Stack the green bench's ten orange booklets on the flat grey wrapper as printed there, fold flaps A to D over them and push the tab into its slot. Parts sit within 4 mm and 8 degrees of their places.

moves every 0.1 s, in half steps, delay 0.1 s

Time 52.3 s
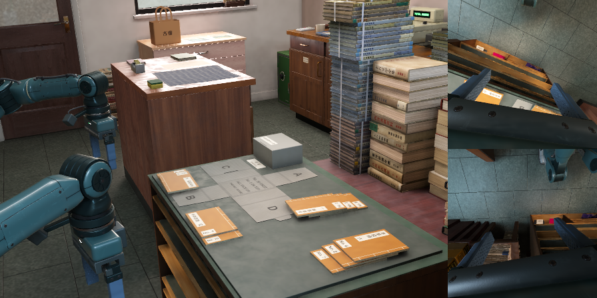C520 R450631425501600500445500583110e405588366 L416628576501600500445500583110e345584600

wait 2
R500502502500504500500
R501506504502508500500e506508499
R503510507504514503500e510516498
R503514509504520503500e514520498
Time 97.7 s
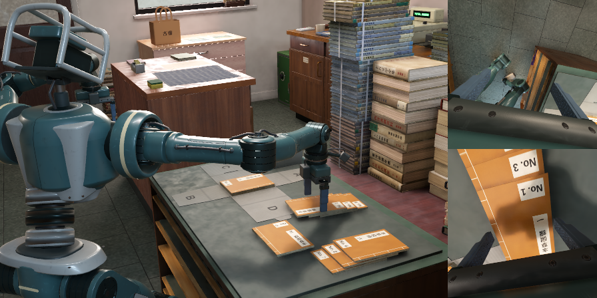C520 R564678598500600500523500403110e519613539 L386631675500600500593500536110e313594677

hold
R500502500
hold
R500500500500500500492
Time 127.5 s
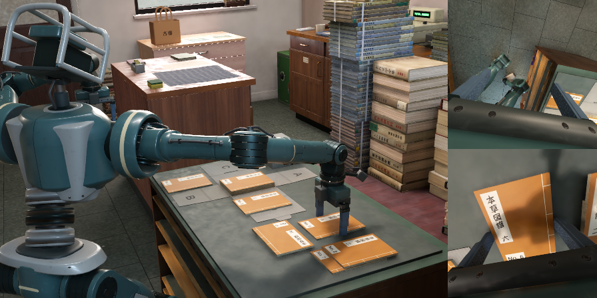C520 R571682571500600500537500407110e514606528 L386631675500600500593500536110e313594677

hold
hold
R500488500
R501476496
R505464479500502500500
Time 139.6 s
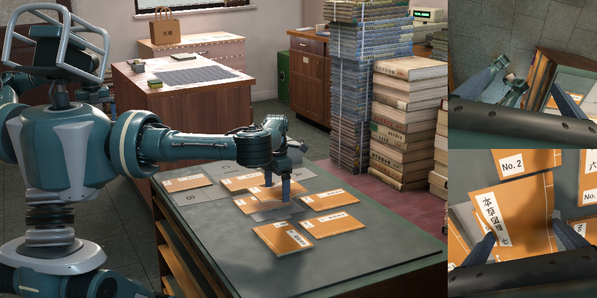C520 R533671610500600500537500407103e518610537 L386631675500600500593500536110e313594677

R453498594502498500500
R453500594
R451500594
R453500592
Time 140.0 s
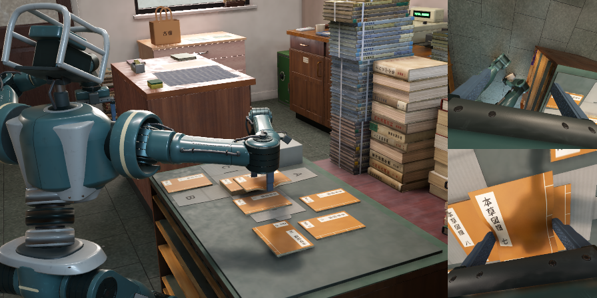C520 R523671630500600500538500407103e523620555 L386631675500600500593500536110e313594677

R456500586
R462502575
R474508551
R485512528
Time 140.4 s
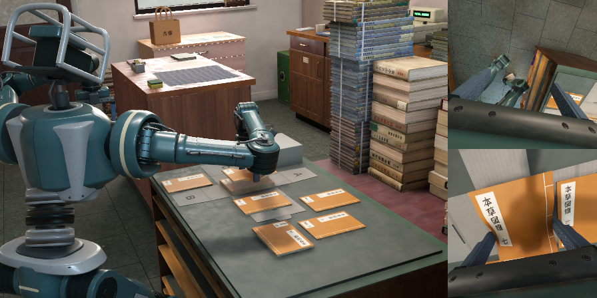C520 R515672646500600500538500407103e523627572 L386631675500600500593500536110e313594677

R494508511
hold
hold
R500500498
R500502498
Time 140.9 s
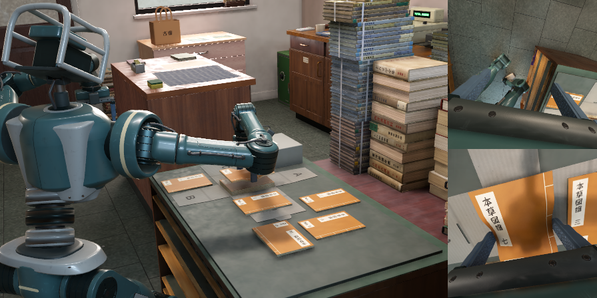C520 R514673647499600500538500407103e523628573 L386631675500600500593500536110e313594677

R500508500
R498516500
R498518500
R500516500500500498507
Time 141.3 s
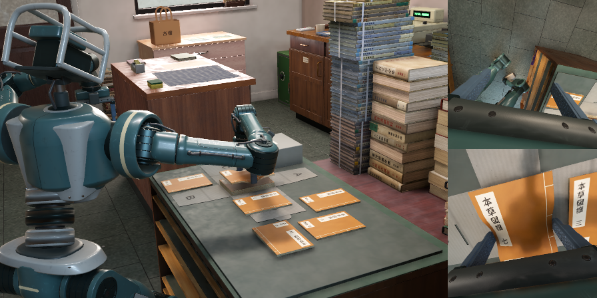C520 R514675647499600500538501407103e522629573 L386631675500600500593500536110e313594677

hold
hold
R498500500
hold
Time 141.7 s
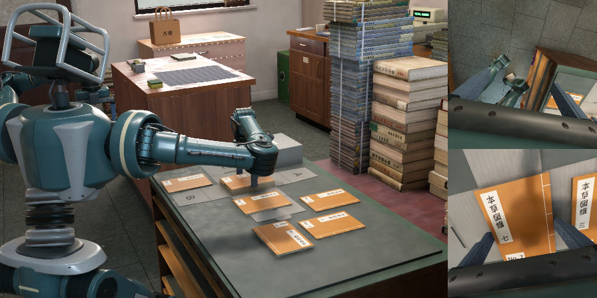C520 R514677647500600500538500407110e522629572 L386631675500600500593500536110e313594677

hold
hold
R500486500
R505474495
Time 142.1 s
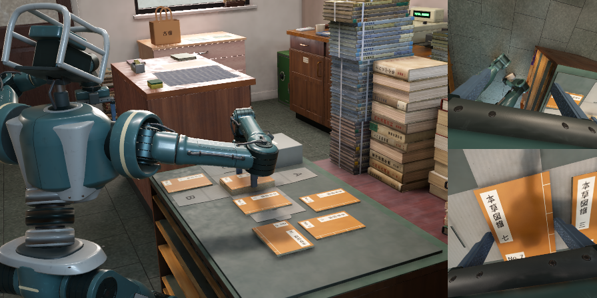C520 R514676647500600500538500407110e522629572 L386631675500600500593500536110e313594677

R520468473
R541470448
R556482428
R564496417498500502500
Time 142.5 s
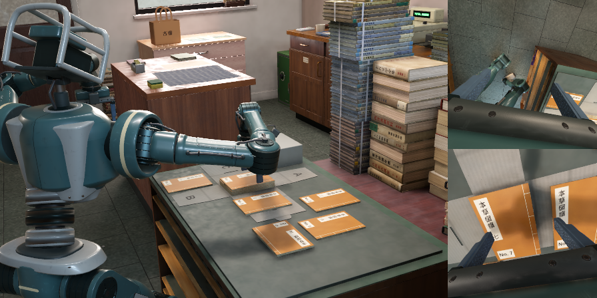C520 R522670637500600501538501407110e523624562 L386631675500600500593500536110e313594677

R567504409
R569504408
R569504410500502500500
R569504410
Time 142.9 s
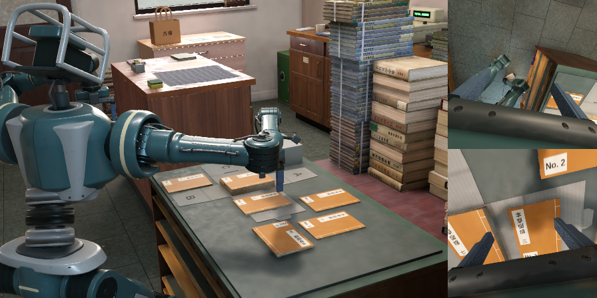C520 R536671617500600500538500407110e521614544 L386631675500600500593500536110e313594677

R569506410
R569506410e478466448
R569508412
R569506412
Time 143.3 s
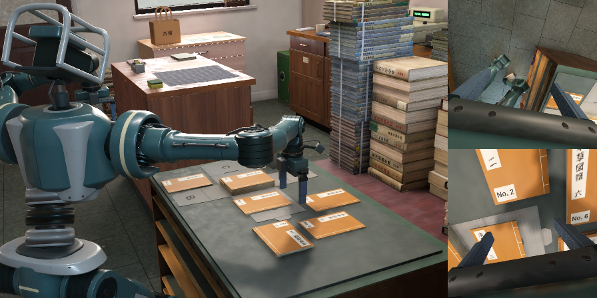C520 R551672598500600500537500407110e516607533 L386631675500600500593500536110e313594677

R567506409
R567508411
R564510417500502500500
R558512426
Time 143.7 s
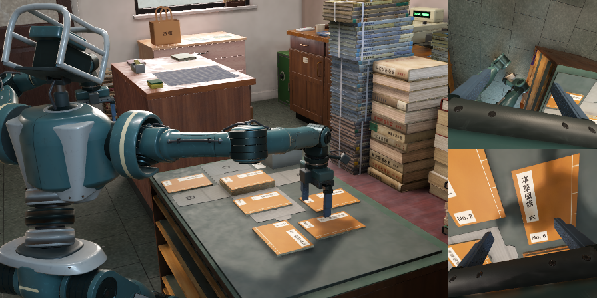C520 R565674579500600500537500407110e513603528 L386631675500600500593500536110e313594677

R538514449
R520518475
R507514491
hold
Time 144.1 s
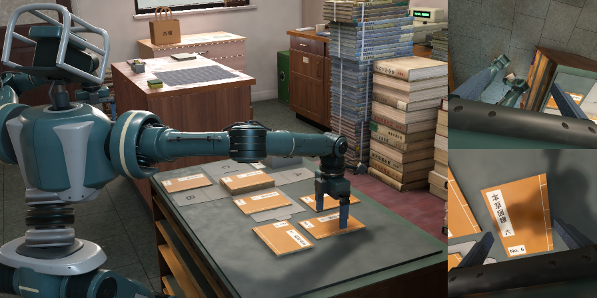C520 R571677572500600500537500407110e513603528 L386631675500600500593500536110e313594677

hold
hold
R500506500
R500514500
R498518500
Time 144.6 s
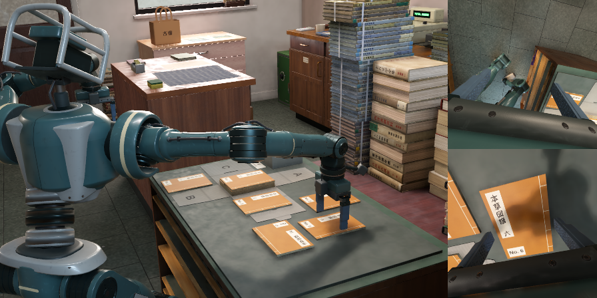C520 R571678572500600500537500407110e513603528 L386631675500600500593500536110e313594677

R498518500
R500514502
R500512502
hold
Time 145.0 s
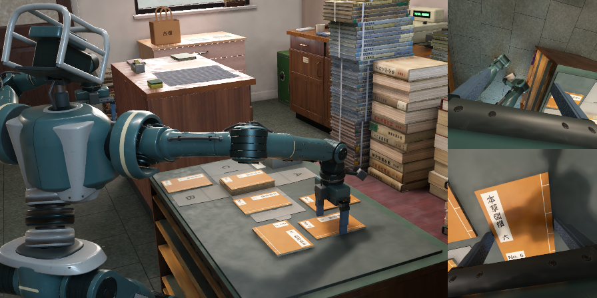C520 R571681572500600500537500407110e514603529 L386631675500600500593500536110e313594677

hold
R500500500500500500492
hold
hold
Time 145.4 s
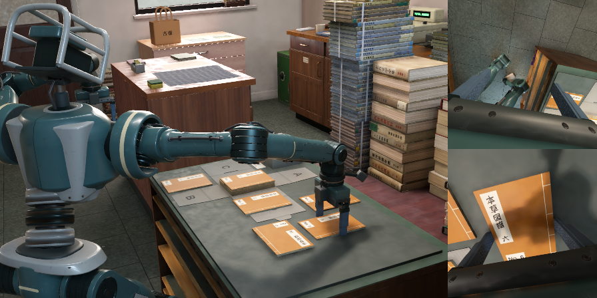C520 R571682572500600500536500407108e514604529 L386631675500600500593500536110e313594677

hold
hold
hold
R500488500
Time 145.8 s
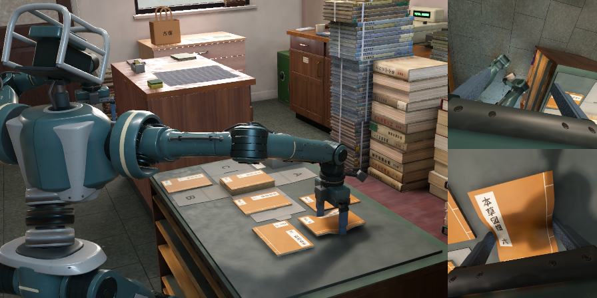C520 R571682572500600500536500407103e514604529 L386631675500600500593500536110e313594677

R498474502
R490458515e494500489
R479452531
R461464553
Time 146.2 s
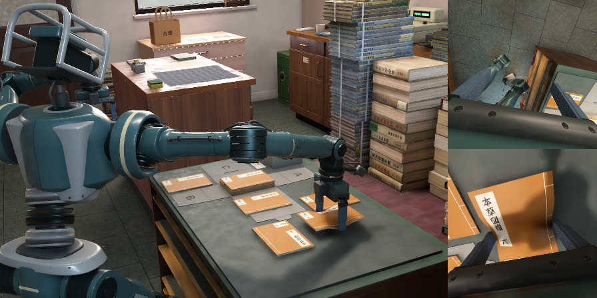C520 R569675574500600500536500407103e513603527 L386631675500600500593500536110e313594677

R444482572
R436492583500498500500
R436492583
R437492581
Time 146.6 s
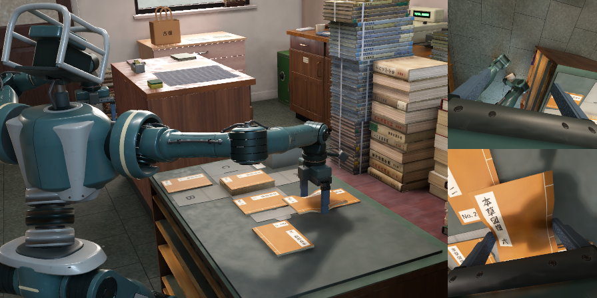C520 R558671589500600500537500407103e515604530 L386631675500600500593500536110e313594677

R437494581
R436494583
R436494583
R438496583
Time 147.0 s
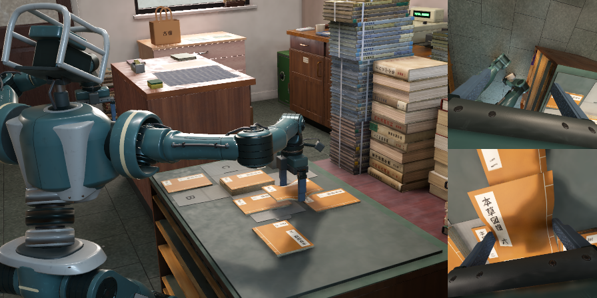C520 R544670607500600500537500407103e519610538 L386631675500600500593500536110e313594677

R438498583
R438500583500498500500
R436500583
R436500583
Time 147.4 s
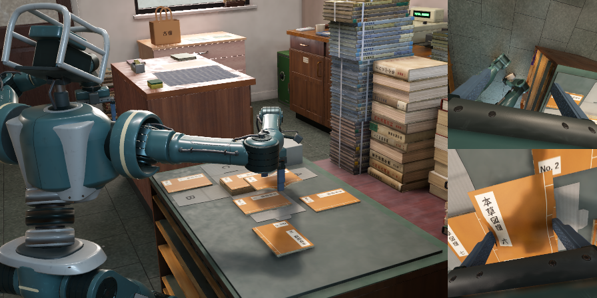C520 R530670625500600500538500407103e523620553 L386631675500600500593500536110e313594677

R439498581e505530582
R444500574
R451502565
R465510545
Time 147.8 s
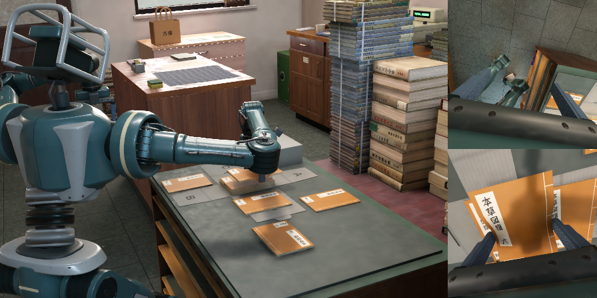C520 R518670642500600500538500407103e523626570 L386631675500600500593500536110e313594677

R482512524
R493508509
hold
hold
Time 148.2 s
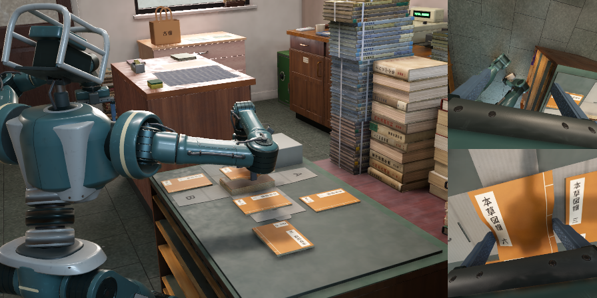C520 R514672647500600500538500407103e523628573 L386631675500600500593500536110e313594677

hold
R500508500
R500516500
R500518498
R500516498500500500507
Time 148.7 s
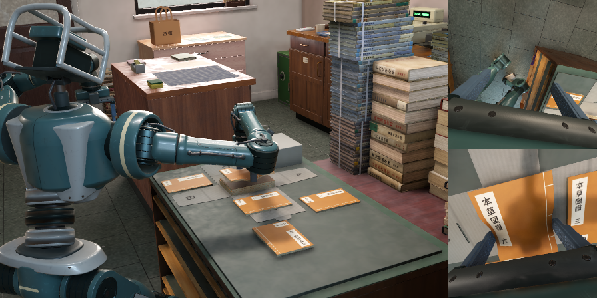C520 R514674647500600500538500407103e522628573 L386631675500600500593500536110e313594677

hold
hold
R500500500
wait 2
R500486500
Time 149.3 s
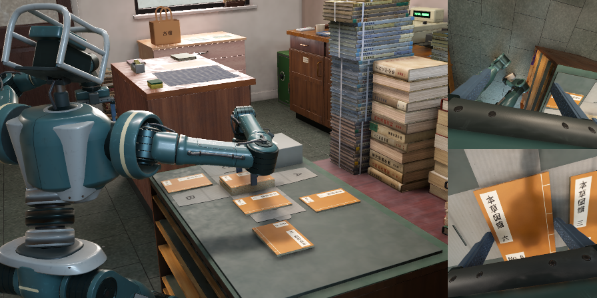C520 R514675647500600500538500407110e522629573 L386631675500600500593500536110e313594677

R501474496500502500500
R507468469500516500500
R514470435500532500500
R522482408500544500500
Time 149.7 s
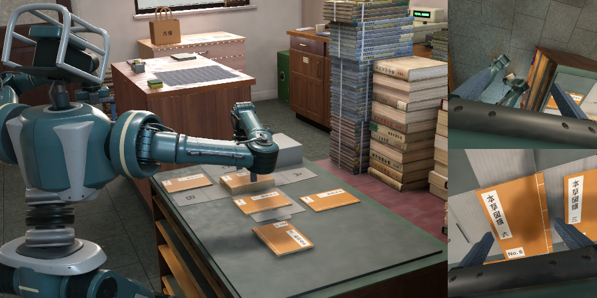C520 R515670642500600500530500405110e523625566 L386631675500600500593500536110e313594677

R524496397500550500500
R523504390500554500500
R524504388500554502500
R526504389498554502500
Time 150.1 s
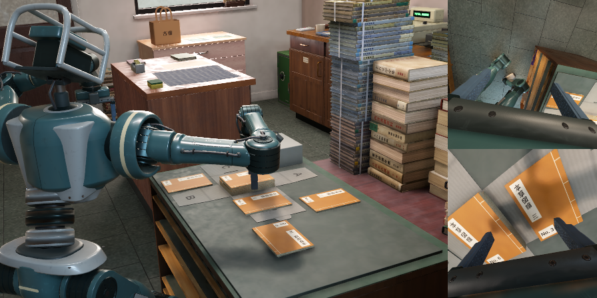C520 R520669620500600501493501400110e520613541 L386631675500600500593500536110e313594677

R525504391498554502500
R523506390500554500500
R524508388500554500500e438438419
R526508389498554500500e436450429
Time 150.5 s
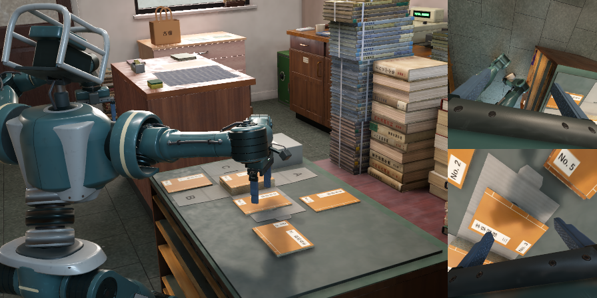C520 R525670596500600500454501411110e508597522 L386631675500600500593500536110e313594677

R527508391500554500500e436458441
R525510391500554500500e435460447
R525508393500554500500e440466458
R522510398498550502500e449478466
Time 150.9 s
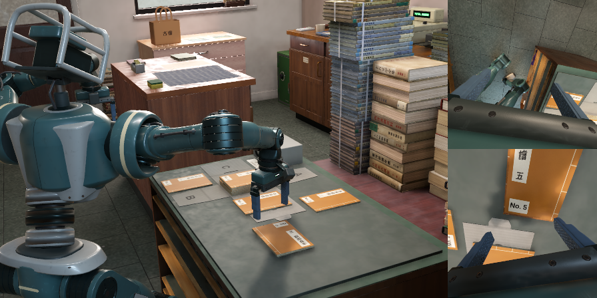C520 R531672572500600501422501437110e495589510 L386631675500600500593500536110e313594677

R521510408498544502500
R516514436500532500500
R510514465500518500500
R504510486
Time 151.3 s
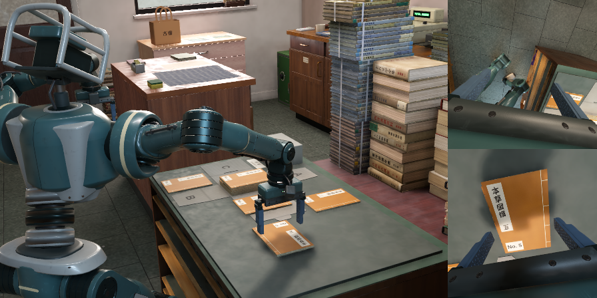C520 R535675555500600501408500462110e488587506 L386631675500600500593500536110e313594677

R501502496498502500500
hold
R500500502
hold
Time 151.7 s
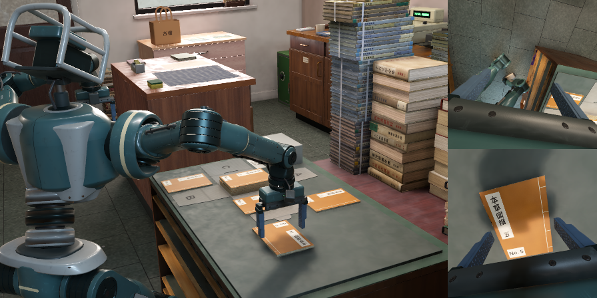C520 R535675554500600500407500463110e488587507 L386631675500600500593500536110e313594677

R500508502
R499514504
R499516504
R500516502
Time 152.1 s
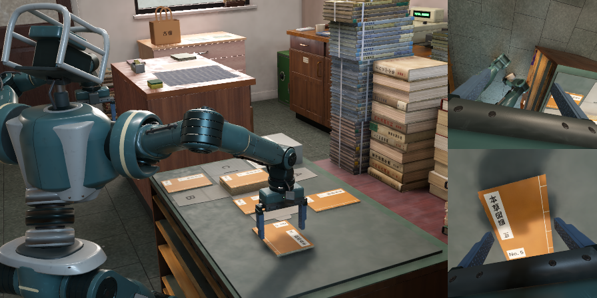C520 R535678555500600500407500463110e490587507 L386631675500600500593500536110e313594677

R500514500
R500512500
hold
hold
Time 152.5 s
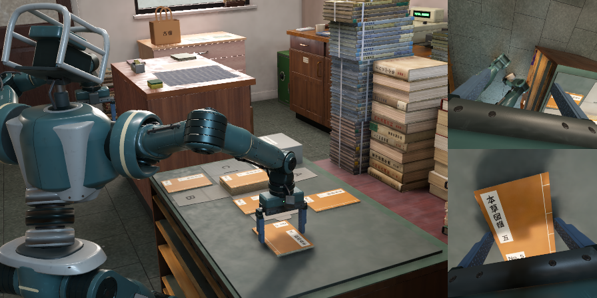C520 R535680555500600500407500463110e491588508 L386631675500600500593500536110e313594677

R500500500500500500492
hold
hold
hold
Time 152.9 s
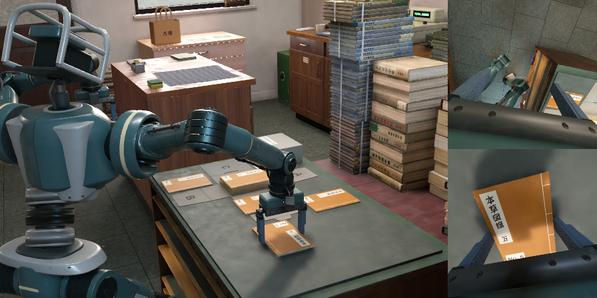C520 R535680555500600500407500463107e491588508 L386631675500600500593500536110e313594677

hold
hold
R500486500
R499472504500496500500
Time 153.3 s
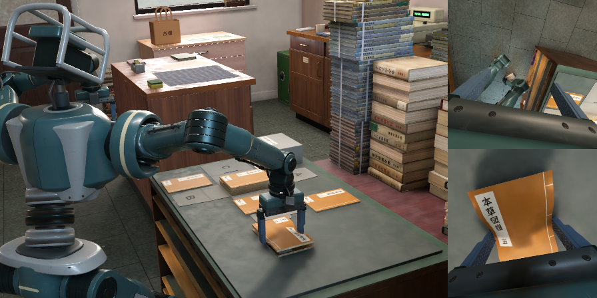C520 R535680555500600500407500463103e490587508 L386631675500600500593500536110e313594677

R493462529500484500500
R486462561500470500500e515506508
R480472588500458500500e535518520
R478482604500448500500
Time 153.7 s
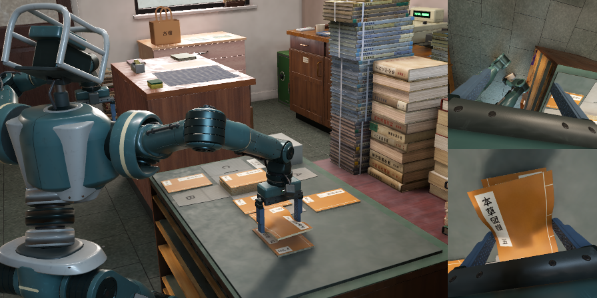C520 R533672564500600500414500449103e493588510 L386631675500600500593500536110e313594677

R475488609500446500500
R475488609502446500500
R475488609502446500500
R475490609500446500500
